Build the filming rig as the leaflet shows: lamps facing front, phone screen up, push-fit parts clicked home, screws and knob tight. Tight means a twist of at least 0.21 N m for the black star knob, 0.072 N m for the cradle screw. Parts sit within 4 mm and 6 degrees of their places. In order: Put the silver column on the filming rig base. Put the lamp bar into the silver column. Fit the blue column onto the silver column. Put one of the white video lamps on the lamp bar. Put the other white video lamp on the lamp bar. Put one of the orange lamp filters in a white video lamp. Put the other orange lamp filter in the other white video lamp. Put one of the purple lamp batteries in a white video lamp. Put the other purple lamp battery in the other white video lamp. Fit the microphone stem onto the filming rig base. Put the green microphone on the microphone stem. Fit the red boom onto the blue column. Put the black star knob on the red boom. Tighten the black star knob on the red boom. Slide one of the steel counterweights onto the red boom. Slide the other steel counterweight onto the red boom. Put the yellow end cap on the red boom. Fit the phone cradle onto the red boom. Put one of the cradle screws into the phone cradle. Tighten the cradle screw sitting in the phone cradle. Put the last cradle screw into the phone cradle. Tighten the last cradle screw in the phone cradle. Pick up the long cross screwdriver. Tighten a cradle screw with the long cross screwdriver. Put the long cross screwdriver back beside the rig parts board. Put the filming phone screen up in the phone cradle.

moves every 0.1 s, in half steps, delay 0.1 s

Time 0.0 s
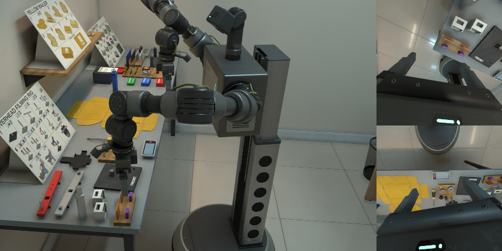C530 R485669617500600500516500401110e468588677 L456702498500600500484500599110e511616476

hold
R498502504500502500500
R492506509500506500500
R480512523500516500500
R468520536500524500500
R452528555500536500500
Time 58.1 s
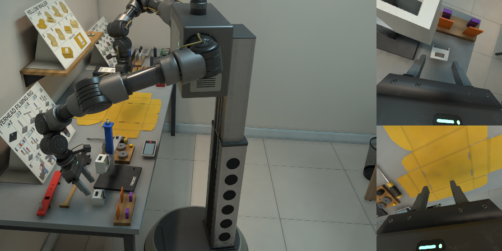C530 R427705702500600500520500598053e446607751 L419733526550587501501500400065e432633519

L503506497
hold
L500500500
hold
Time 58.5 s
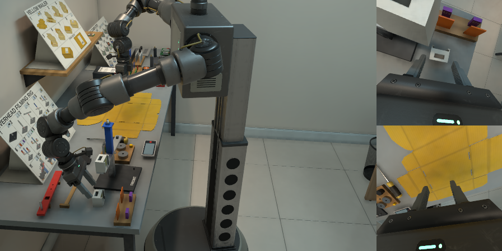C530 R427705701500600500520500598053e446607751 L420734526550587500501500400065e432633519

hold
L504504499
L507512499
L514524501
L520534501
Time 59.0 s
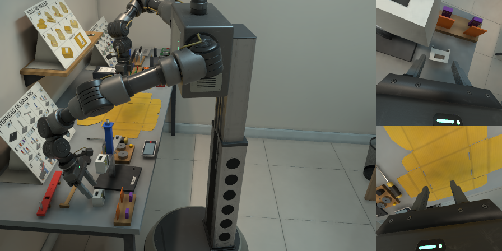C530 R427705701500600500520500598053e446607751 L421735526550587500501500400065e433635519

L524538500
L521536500
L516526500
L510518499
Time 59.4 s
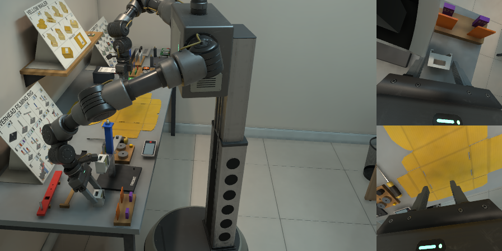C530 R427705701500600500520500598053e446607751 L425742526550587500501500400065e435639518

L506510500
hold
hold
L500498500500500500460
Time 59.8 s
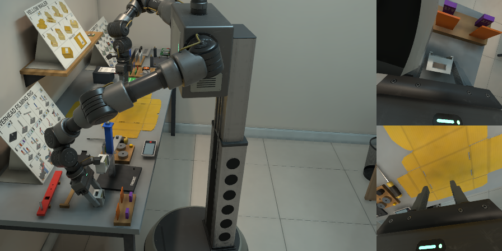C530 R427705701500600500520500598053e446607751 L426744526550587500501500400065e435640518

L500498500500500500460
L500500500500500500460
L500500500500500500460
L500500500500500500490
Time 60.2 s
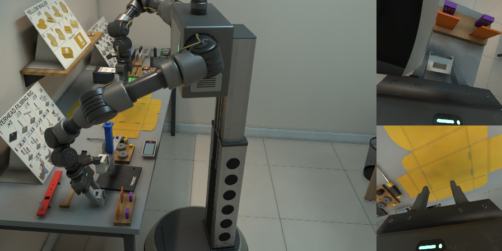C530 R427705701500600500520500598053e446607751 L426744526550587500501500400050e435640518

L500500500500500500490
L500500500500500500490
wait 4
L494492500
L490482498500502500500
L483470496500508500500
L478462496500512500500
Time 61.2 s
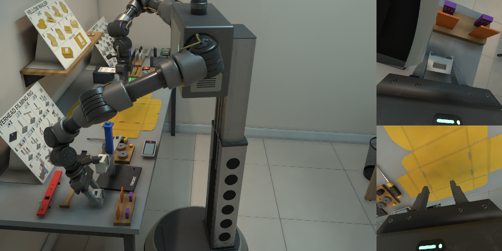C530 R427705701500600500520500598053e446607751 L425742526550587500501500400050e434638518

L478460508500512500500
L481460524500510500500
L485456553502508499500
L486446576
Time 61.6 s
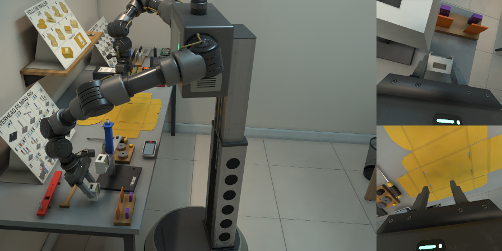C530 R427705701500600500520500598053e446607751 L421735528550587496493500400050e431632522

L489438600e481454543
L491432614e480450550
L497430622e480444557
L504432621e485446556
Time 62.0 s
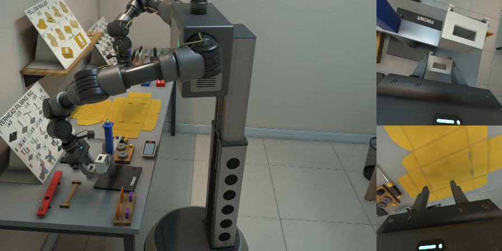C530 R427705701500600500521500598053e446607751 L418723548550587496492500400050e428623531

L516430619e489438552
L530432617e490448546
L546434608500502500500e493444538
L560440599500504500500e496450532
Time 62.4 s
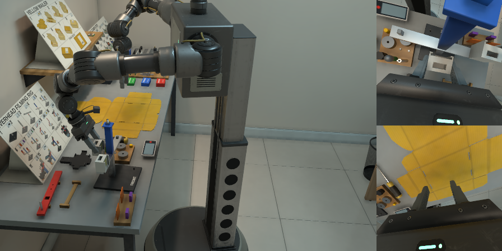C530 R427705702500600500520500598053e446606751 L422709571550587496492500400050e426612540

L562446584
L556456568502504499500
L542476548
L530492532
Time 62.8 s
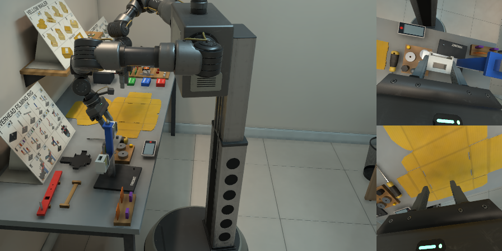C530 R427705702500600500520500598053e446606751 L433700586549587494489500401050e425606544

L516504518
L507508508500502500500
hold
hold
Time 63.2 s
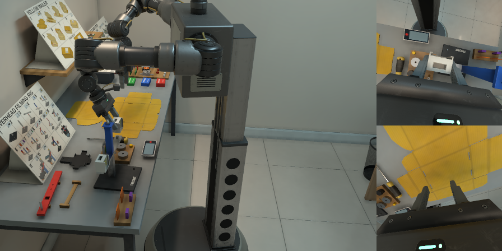C530 R427705701500600500520500598053e446606751 L436700590550587494488500401050e425608546

hold
hold
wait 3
L499508498
L499516498
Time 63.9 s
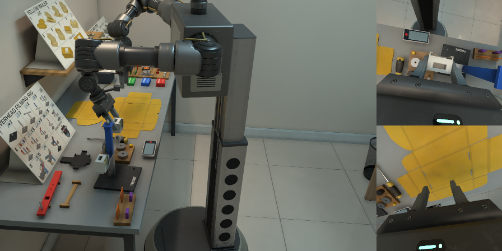C530 R427705701500600500520500598053e446606751 L436700590550587494488500401050e425608546

L500526497502500499500
L502530499
L500528500
L500520500
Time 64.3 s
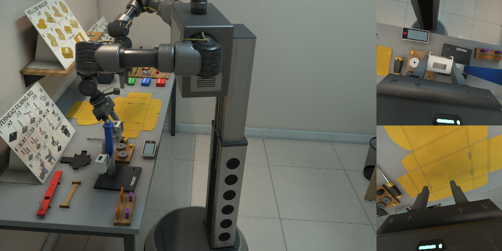C530 R427705701500600500520500598053e446606751 L436706589550586494488501401050e426612547

L500512500
L500510500
L500508500
L500506500
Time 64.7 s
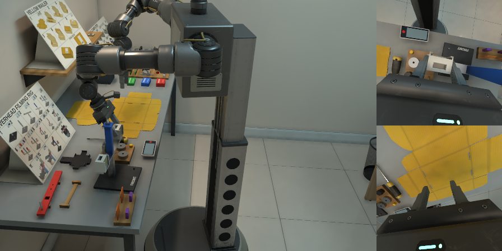C530 R427705701500600500520500598053e446606751 L436708589550586494488501401050e426613547

hold
hold
hold
L502504499
L502508499
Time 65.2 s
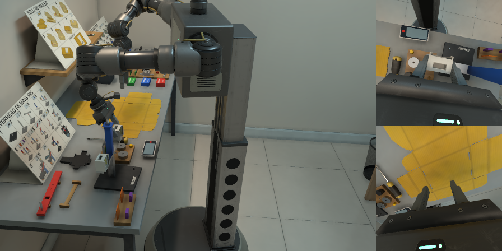C530 R427705702500600500520500598053e446606751 L436709590550586495488501401050e426614547

L502512499
L499510498
hold
hold
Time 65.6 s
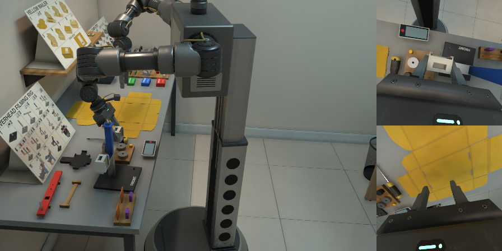C530 R427705702500600500520500598053e446606751 L436711590550586494488501401050e426615548

L502500499
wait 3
L502500499500500500512
hold
hold
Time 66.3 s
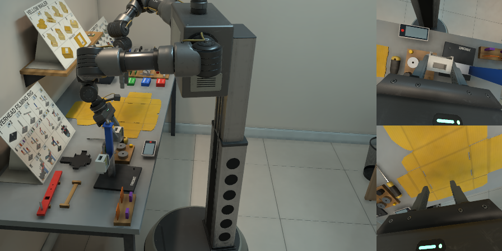C530 R427705702500600500520500598053e446606751 L436711590550586494488501401058e426615548

L500500500
hold
hold
L494492500
L490480501
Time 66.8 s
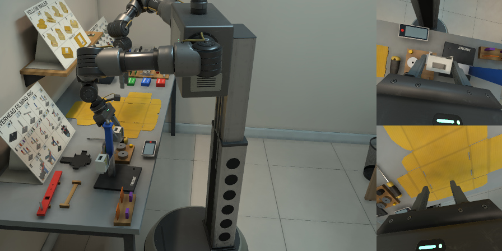C530 R427705702500600500520500598053e446606751 L436711590550586494488501401062e426615548

L477462501
L470452499500502500500
L466456482500508503500
L467470459500516506460
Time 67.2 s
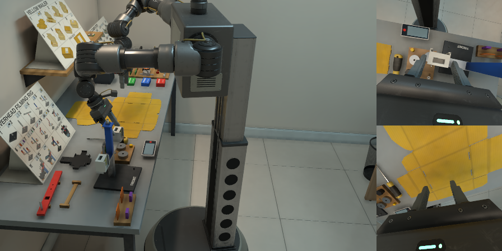C530 R427705701500600500520500598053e446606751 L432704589550587494487501401062e426608549

L465488427501526510460
L462498401503536513460
L456504379506544516500
L452504369506548516471
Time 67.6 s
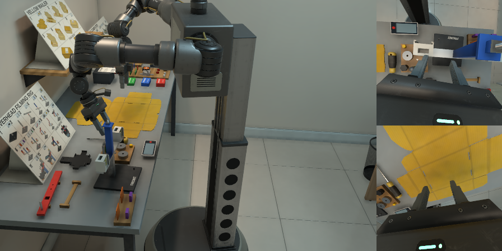C530 R427705702500600500520500598053e446606751 L424701575542590486468500405039e426602541

L454506365509552516500
L458508364509554516500e515478405
L474516366512554516500e524498384
L489524366513554515500e535512364
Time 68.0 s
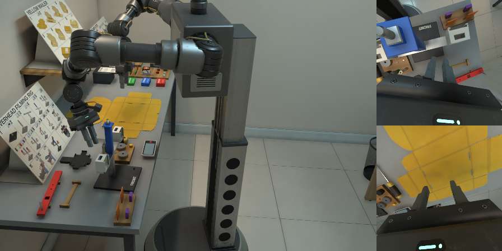C530 R427705702500600500520501598053e446606751 L416703549526595480438501422017e428597523

L518534371513550512500e549526352
L542542381512548511500e561538351
L567552397514546509500e575552355
Re500500500 L581554411515548508500e594562358
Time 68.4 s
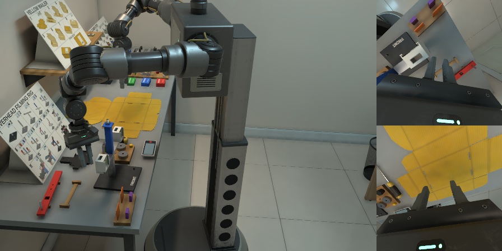C530 R427705701500600500520500598053e446606751 L420710525512598483415501447017e440604495

L592558423518552508500e612568360
L594556431519556507500e619560378
L588554442518554506500
L578548456517550504500e605538422
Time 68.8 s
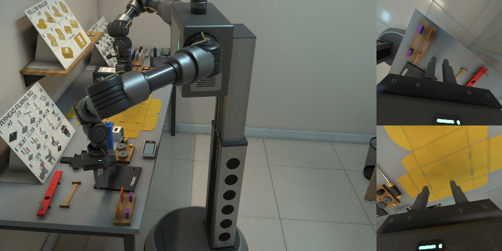C530 R427705701500600500521500598053e446606751 L437721510502600492402500479017e461616471

L553540473513536502500e580538449
L532536485508522501500
L513526494
L504516499
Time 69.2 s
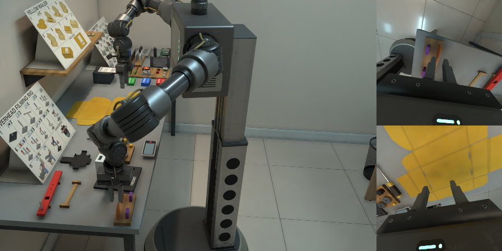C530 R427705701500600500520500598053e446607751 L447729505500600500400500501017e472622464

hold
L500502500
L500500500
hold
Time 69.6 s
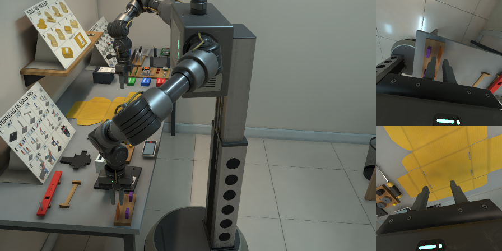C530 R427705701500600500520500598053e446607751 L447730505500600500400500502017e472622464

hold
L500506500
L500514500
L500524500
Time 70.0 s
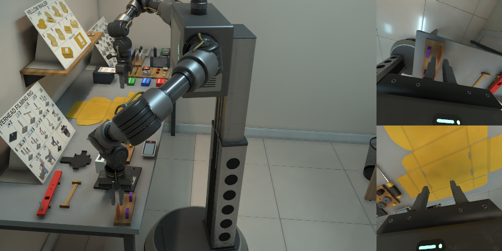C530 R427705701500600500520500598053e446607751 L447731505500600500400500501017e472623464

L500528500
L500526500
L500520500
hold
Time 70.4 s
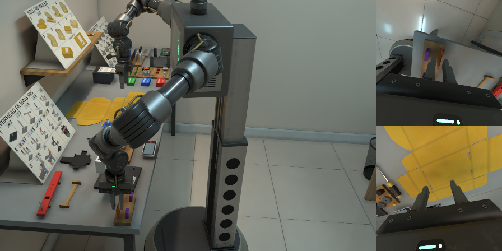C530 R427705701500600500520500598053e446607751 L447736505500600500400500501017e471626465

hold
hold
L500500500500500500483
hold
hold
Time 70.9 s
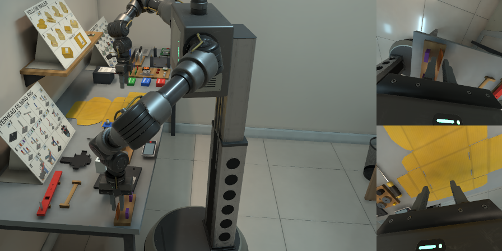C530 R427705701500600500520500598053e446607751 L447737505500600500400500501011e471626465

hold
hold
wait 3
L500492500
L500480500
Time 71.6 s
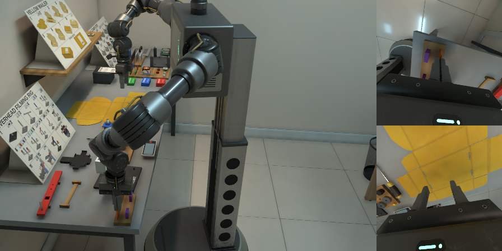C530 R427705701500600500520500598053e446607751 L447737505500600500400500501002e471626465

L498462504
L496446511500502500500
L493428525500506500500
L487412537500508500500
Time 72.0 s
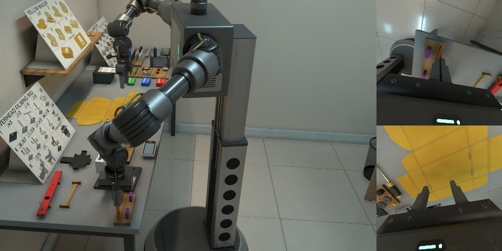C530 R427705701500600500520500598053e446607751 L447729506500600500400500502002e472621464

L481398548e465438515
L478392554500504497500e454428524
L476390558500504497500
L476390561
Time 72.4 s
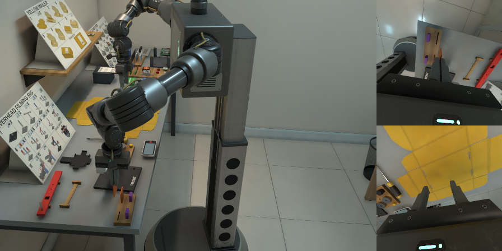C530 R427705701500600500521500598053e446606751 L443709515500600500400500506002e464608468

L476396561499504498500
L474406562500504500500
L475426559500506500500
L475446554500506500500e461444547
